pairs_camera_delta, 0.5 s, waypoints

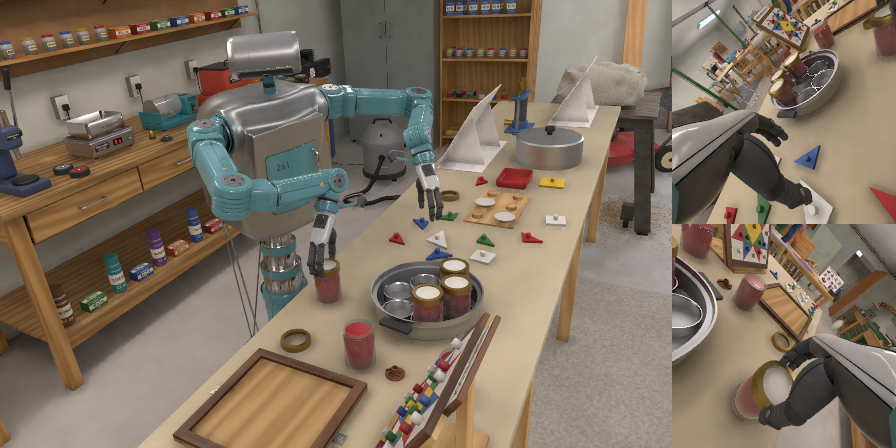R -28 108 1410, 8 90 44, -43 43 -80, 65, tips 14 6 124, 24 86 125, 6 86 125. L 274 -41 1594, 8 90 44, -27 -40 87, 76, tips 15 -1 124, 24 -92 126, 6 -93 125. Base. Camera 818, -8 -89 -44

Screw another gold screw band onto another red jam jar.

R: position x=-2 y=-2 z=-1 rotation rx=+1.2 ry=+7.8 rz=+3.9 grip=-15 thumb thumb_x=+4 thumb_y=+36 thumb_z=-6 index index_x=-2 index_y=-19 index_z=-2 middle middle_x=+0 middle_y=-17 middle_z=-3 | L: position x=-3 y=+1 z=-3 rotation rx=-0.4 ry=-0.7 rz=+2.2 grip=+1 thumb thumb_x=+0 thumb_y=+2 thumb_z=+0 index index_x=+0 index_y=-2 index_z=+0 middle middle_x=+0 middle_y=-2 middle_z=+0 | base forward=+0 left=+0 turn_left=+0.0
